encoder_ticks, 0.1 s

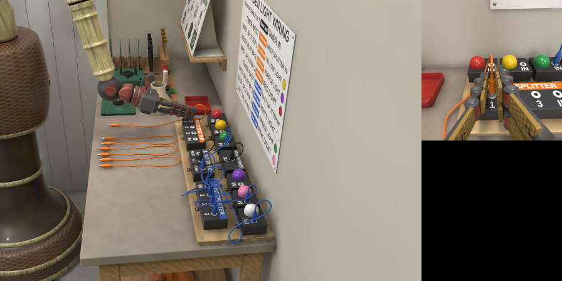R joints 50 37 55 67 134 56 14, 636 -474 85, 93 -19 -33, -19 -98 3, 11. Torso joints 293. Base. Camera 178 -1851 831, 31 80 -51, 94 -34 5
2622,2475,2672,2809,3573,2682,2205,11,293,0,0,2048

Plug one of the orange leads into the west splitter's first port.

2624,2474,2674,2815,3568,2672,2207,7,293,0,0,2048
